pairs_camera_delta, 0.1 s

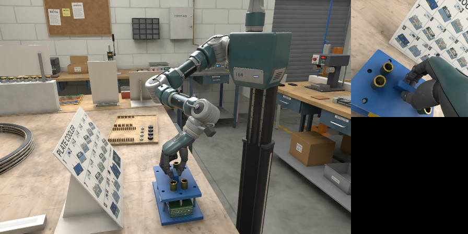R -1 183 822, 1 96 29, -98 7 -19, 10, tips 15 35 125, 23 60 126, 7 61 125, -10 43 56, -22 42 51. Base. Camera 545, 0 -95 -32

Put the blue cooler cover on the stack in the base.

position x=+0 y=+0 z=+0 rotation rx=-0.1 ry=+0.0 rz=+0.1 grip=-10 thumb thumb_x=+3 thumb_y=+27 thumb_z=-11 index index_x=-2 index_y=-15 index_z=-5 middle middle_x=-1 middle_y=-13 middle_z=-6 ring ring_x=+0 ring_y=+0 ring_z=+0 little little_x=+1 little_y=+0 little_z=+0 | base forward=+0 left=+0 turn_left=+0.0
